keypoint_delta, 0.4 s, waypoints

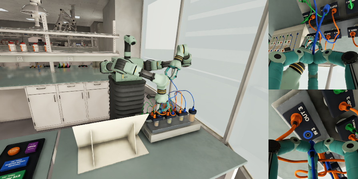R 208 452 841, 8 99 11, 59 -14 79, 7, tips 0 -14 132, 8 5 133, -11 5 132. L 277 246 967, -35 91 -23, 76 42 50, 0, tips 0 8 133, 7 -4 133, -6 -4 134. Base. Camera 658, 1 33 94, 100 -4 0

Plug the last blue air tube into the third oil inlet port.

R500500500505499506496501495t500512492i483490486m517491487 L501500500509506507488494494t500483486i478513478m522514477 B500500500
